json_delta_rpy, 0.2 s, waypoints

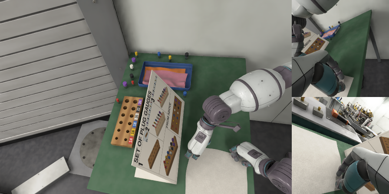R 892 141 29, 5 -3 -100, 58 82 1, 8, tips 21 44 153, 30 72 155, 6 72 155. L 700 166 28, 4 2 -100, -61 79 -1, 8, tips 21 -44 153, 30 -72 154, 6 -72 155. Base. Camera 968 414 945, 17 -51 -84, -98 -11 -14

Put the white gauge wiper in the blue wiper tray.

{"right": {"position": {"x": 0.0, "y": 0.0, "z": -2.0}, "rotation": {"roll": 0.0, "pitch": 0.2, "yaw": 0.0}, "thumb": {"thumb_x": -0.5, "thumb_y": 0.5, "thumb_z": 0.2}, "index": {"index_x": 0.0, "index_y": 0.2, "index_z": 0.1}, "middle": {"middle_x": 0.0, "middle_y": 0.2, "middle_z": 0.1}}, "left": {"position": {"x": 0.0, "y": 0.0, "z": -2.0}, "grip": 0.07, "thumb": {"thumb_x": 0.0, "thumb_y": 0.3, "thumb_z": 0.1}, "index": {"index_x": 0.0, "index_y": -0.5, "index_z": 0.1}, "middle": {"middle_x": 0.0, "middle_y": -0.1, "middle_z": 0.1}}, "base": {"forward": -0.3, "left": -0.4, "turn_left": 0.0}}
